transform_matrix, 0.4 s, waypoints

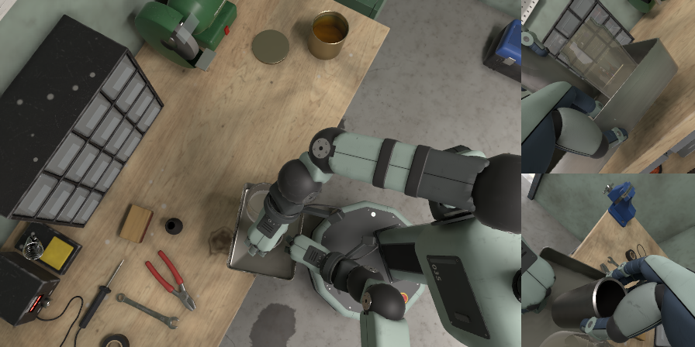R 437 -201 232, -7 -2 -100, 80 59 -6, 43, tips 12 12 105, 18 66 105, 4 68 106, -11 61 102. L 377 -175 121, 15 -22 -96, -71 66 -26, 0, tips 14 -30 104, 17 -41 105, 6 -39 102, -10 -35 101. Camera 474 -184 965, -7 -19 -98, -96 27 2
right matrix: -0.590 0.804 -0.067 0.437 0.807 0.591 -0.016 -0.201 0.027 -0.064 -0.998 0.232; gripper: 0.043; thumb: 0.012 0.012 0.105; index: 0.018 0.066 0.105; middle: 0.004 0.068 0.106; ring: -0.011 0.061 0.102
left matrix: -0.691 -0.707 0.154 0.377 -0.721 0.657 -0.218 -0.175 0.053 -0.261 -0.964 0.121; gripper: 0.000; thumb: 0.014 -0.030 0.104; index: 0.017 -0.041 0.105; middle: 0.006 -0.039 0.102; ring: -0.010 -0.035 0.101

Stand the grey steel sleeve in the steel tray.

right matrix: -0.590 0.805 -0.067 0.437 0.807 0.590 -0.017 -0.201 0.026 -0.065 -0.998 0.197; gripper: 0.028; thumb: 0.014 0.041 0.097; index: 0.017 0.047 0.101; middle: 0.003 0.057 0.103
left matrix: -0.688 -0.716 0.115 0.377 -0.717 0.647 -0.261 -0.175 0.113 -0.262 -0.959 0.122; thumb: 0.015 -0.056 0.091; index: 0.016 -0.029 0.099; middle: 0.004 -0.034 0.099; ring: -0.009 -0.033 0.099
